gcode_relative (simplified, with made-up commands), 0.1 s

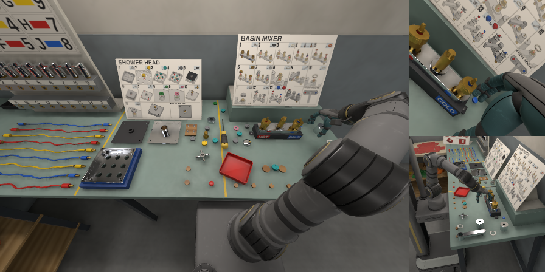R 395 -293 929, 0 0 -100, 100 -4 0, 58, tips 13 4 105, 20 74 106, 6 75 106. Base. Head 0 50. Camera 16 158 1331, 64 0 -77, 0 -100 0

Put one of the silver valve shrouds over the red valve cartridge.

G91 G1 X-8.5 Y-18.0 Z-9.6 A0.1 B-0.1 C0.4 S58.4
